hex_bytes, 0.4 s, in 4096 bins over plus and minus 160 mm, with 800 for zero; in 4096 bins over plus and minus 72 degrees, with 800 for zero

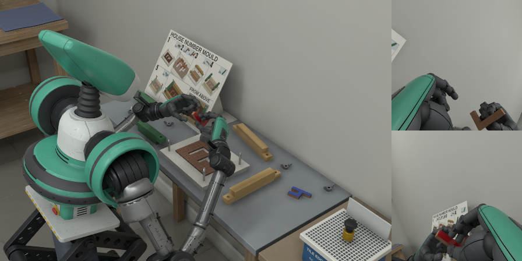R 19 880 1414, -62 19 76, 62 -48 62, 7, tips 15 34 125, 24 57 126, 6 56 125, -10 43 56, -22 42 51. L -11 899 1499, 60 -1 -80, -69 49 -53, 34, tips 15 -13 124, 15 -81 126, 6 -43 75, -10 -40 66, -21 -39 59. Base. Camera 1089, 0 55 84, 100 0 0

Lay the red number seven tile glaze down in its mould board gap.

86C81F9086E88C87DEFFF800800800800800800800800800800800800800800800800800800800800800A44800800800800800800800800800800800800800800800800800800
